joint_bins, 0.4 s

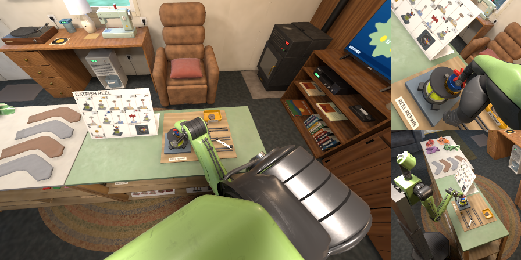R joints 0 1 128 -91 2, 447 -161 178, 1 0 -100, 100 -3 1, 38, tips 15 9 124, 14 81 125, 7 43 74, -10 40 66. Torso joints 816. Base. Head -31 56. Camera 110 -37 759, 48 -29 -83, -51 -86 0

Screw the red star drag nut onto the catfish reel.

143 123 111 129 120 103 128 128 128 128 130 128 128 128 128 128 128 128 128 128 128 128 128 128
